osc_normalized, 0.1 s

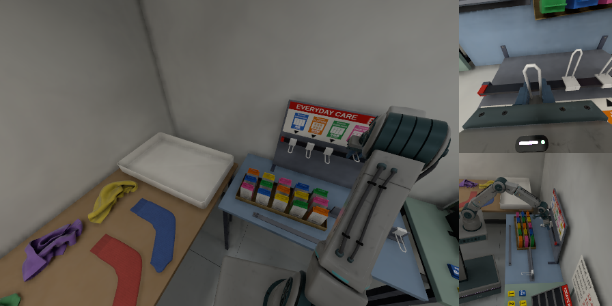R 657 -293 291, 32 -8 -95, 24 97 0, 21. Base. Camera 6 167 817, 72 14 -68, 20 -98 0

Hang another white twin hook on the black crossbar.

[0.026, -0.003, 0.001, 0.000, 0.000, 0.000, 1.00, 0.000, 0.000, 0.000]
